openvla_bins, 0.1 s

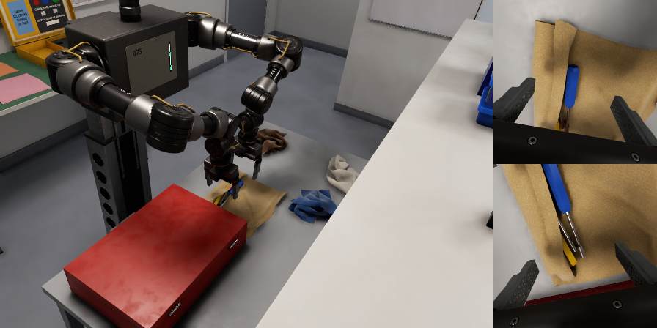R -83 85 1310, 0 73 68, 83 38 -41, 101. L -14 23 1401, -13 84 52, 83 38 -41, 100. Base. Camera 941, 7 -80 -60

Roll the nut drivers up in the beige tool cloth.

124 128 133 130 130 126 246 122 129 132 125 126 130 246 128 128 128
